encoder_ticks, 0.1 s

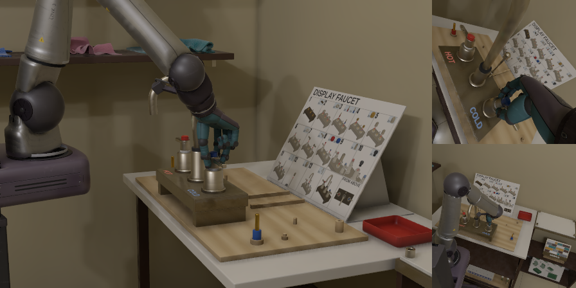R joints 52 16 10 122 54 38 -106, 400 -176 149, 0 0 -100, 94 34 0, 21, tips 15 28 125, 24 63 126, 6 65 126, -10 40 66, -22 39 60. Torso joints 712. Base. Camera -380 -1370 479, 54 82 -20, 84 -55 0
2644,2227,2156,3436,2667,2478,838,21,15,28,125,24,63,126,6,65,126,-10,40,66,-22,39,60,712,0,0,2048

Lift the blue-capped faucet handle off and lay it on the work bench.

2644,2227,2156,3436,2667,2478,838,3,16,48,119,22,55,123,6,54,122,-10,40,63,-21,39,57,712,0,0,2048
